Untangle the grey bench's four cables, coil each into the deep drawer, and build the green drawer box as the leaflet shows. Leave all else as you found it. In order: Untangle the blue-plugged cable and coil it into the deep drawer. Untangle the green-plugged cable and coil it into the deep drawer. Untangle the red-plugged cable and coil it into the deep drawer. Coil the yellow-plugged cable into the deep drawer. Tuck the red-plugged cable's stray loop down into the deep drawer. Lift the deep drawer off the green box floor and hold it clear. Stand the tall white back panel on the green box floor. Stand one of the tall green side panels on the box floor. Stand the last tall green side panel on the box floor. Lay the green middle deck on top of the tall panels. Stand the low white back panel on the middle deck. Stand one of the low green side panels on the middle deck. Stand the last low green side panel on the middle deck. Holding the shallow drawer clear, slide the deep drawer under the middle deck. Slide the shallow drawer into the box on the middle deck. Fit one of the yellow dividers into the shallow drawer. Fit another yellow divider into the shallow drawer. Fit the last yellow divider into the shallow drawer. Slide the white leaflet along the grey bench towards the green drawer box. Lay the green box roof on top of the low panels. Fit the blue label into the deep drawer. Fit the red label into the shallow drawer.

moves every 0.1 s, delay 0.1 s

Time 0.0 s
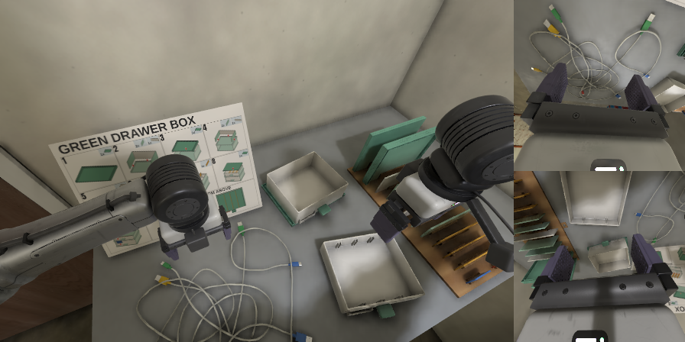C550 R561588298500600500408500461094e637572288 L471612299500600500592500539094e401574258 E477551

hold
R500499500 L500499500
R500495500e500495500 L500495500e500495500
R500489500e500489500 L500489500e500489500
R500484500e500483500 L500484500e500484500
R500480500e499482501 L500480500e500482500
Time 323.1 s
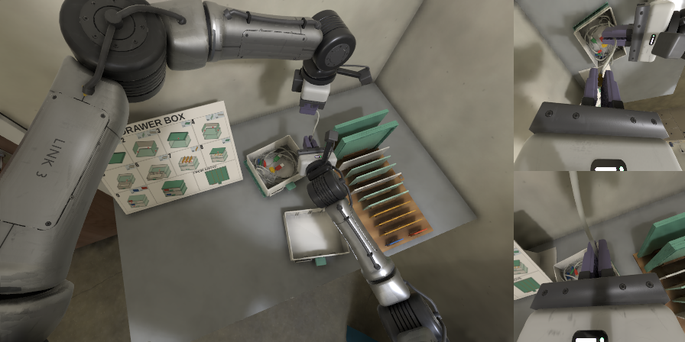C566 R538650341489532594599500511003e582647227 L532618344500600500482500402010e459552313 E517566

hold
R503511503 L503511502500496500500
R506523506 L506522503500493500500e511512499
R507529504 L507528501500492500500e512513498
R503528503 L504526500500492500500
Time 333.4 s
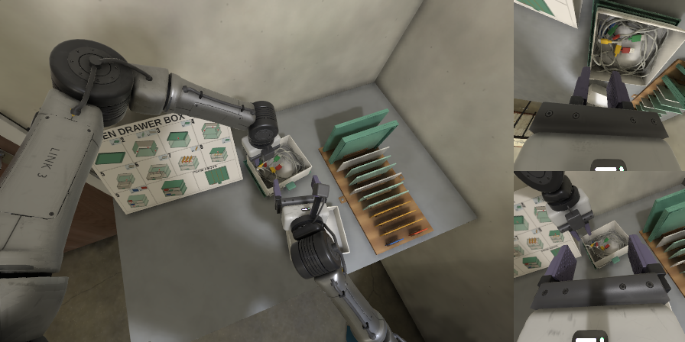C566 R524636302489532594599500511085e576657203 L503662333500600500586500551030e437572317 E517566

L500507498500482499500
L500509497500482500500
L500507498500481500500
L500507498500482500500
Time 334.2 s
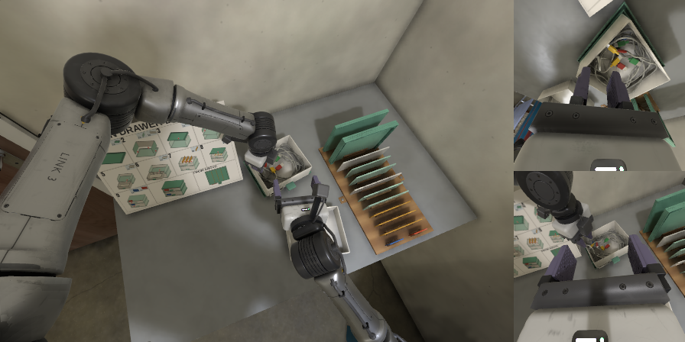C566 R524636302489532594599500511085e576656203 L503669331500600500546500589030e437577317 E517566

L500520498500491500500
L500521499
L500518500e505510498
L499510501
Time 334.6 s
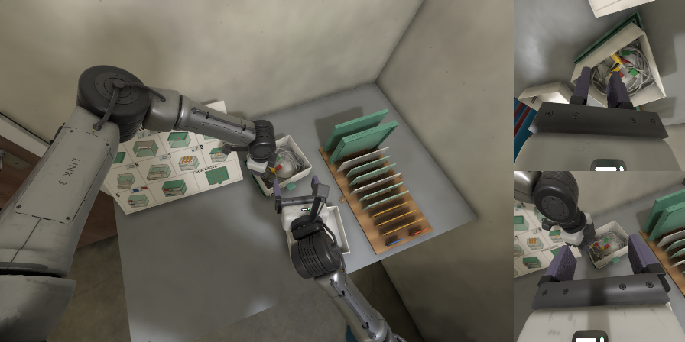C566 R524636302489532594599500511085e576656203 L503677330500600500532500595030e439582316 E517566

hold
hold
L500499500500500500497
hold
hold
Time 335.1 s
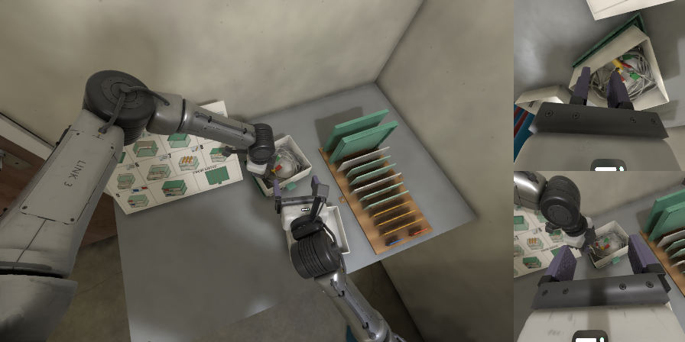C566 R524636303489532594599500511085e576656203 L503680330500600500533500595030e440584316 E517566

hold
L501500500500500500497
hold
L500500500500500500497
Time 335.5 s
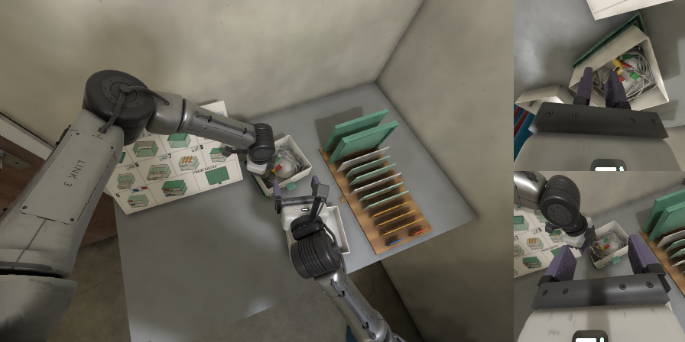C566 R524636302489532594599500511085e576656203 L503680330500600500532500595024e440584316 E517566

hold
L500500500500500500497
hold
L500500500500500500497
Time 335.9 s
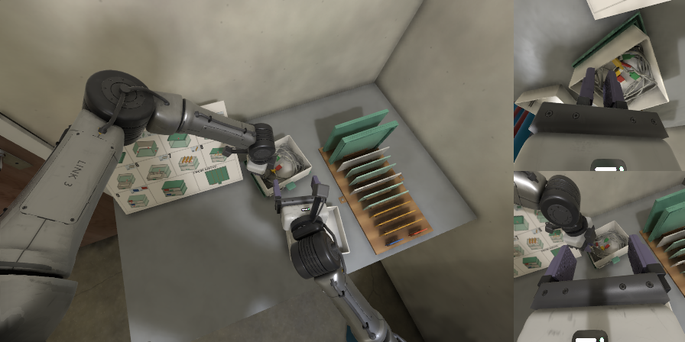C566 R524636302489532594599500511085e576656203 L503680330500600500532500595018e440584316 E517566

hold
L500500500500500500497
hold
L500500500500500500497
